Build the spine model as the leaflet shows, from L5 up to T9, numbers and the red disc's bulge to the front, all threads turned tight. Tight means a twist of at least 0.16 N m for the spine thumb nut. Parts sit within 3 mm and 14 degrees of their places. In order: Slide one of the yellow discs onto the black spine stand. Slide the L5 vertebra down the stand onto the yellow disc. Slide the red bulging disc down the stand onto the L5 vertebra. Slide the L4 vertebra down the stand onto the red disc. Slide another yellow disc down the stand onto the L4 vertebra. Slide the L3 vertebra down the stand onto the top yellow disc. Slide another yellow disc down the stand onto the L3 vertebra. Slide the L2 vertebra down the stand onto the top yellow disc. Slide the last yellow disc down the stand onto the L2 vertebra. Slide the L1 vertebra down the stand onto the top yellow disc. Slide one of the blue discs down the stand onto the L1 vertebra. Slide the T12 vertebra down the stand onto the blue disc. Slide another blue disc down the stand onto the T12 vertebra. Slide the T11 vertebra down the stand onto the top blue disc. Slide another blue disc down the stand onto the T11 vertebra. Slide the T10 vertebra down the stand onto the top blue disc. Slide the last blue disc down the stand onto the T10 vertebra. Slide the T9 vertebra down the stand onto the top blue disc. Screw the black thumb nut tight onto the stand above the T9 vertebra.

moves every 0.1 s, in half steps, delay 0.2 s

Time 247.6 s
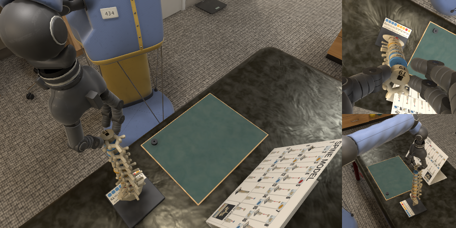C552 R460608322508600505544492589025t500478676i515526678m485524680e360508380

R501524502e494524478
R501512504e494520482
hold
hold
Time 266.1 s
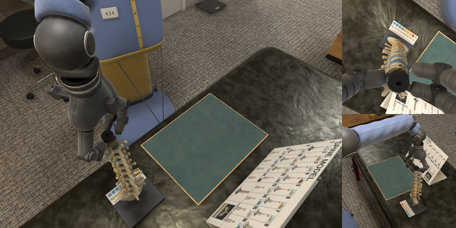C552 R462614321500600500513500599032t500472658i515526660m485526660e370503383

R499496502500400500500
R501496502500400500500e519478524
R501498504501402498500
R501496502501404498500e510490511
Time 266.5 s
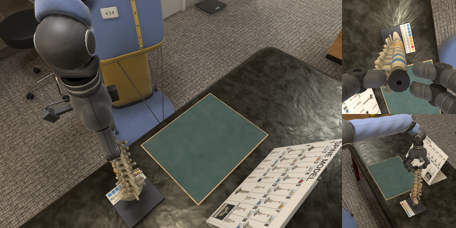C552 R462614321500600500441500581032t500472658i515526660m485526660e374497389

R499496502500406500500e504500501
R499498502500406500500e501504496
R501498502500406500500e500504494
R503496505500406500500e500504494
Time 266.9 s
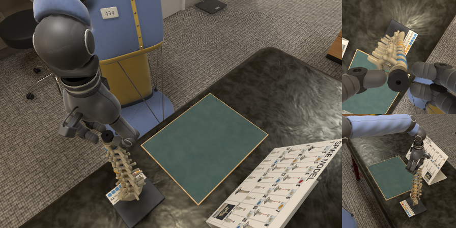C552 R462614321500600501402500522032t500472658i515526660m485526660e376496391

R503496505500404500500e502504494
R501498502500404500500e501504496
R501498502500406500500e501504496
R501498504500406500500e502504494
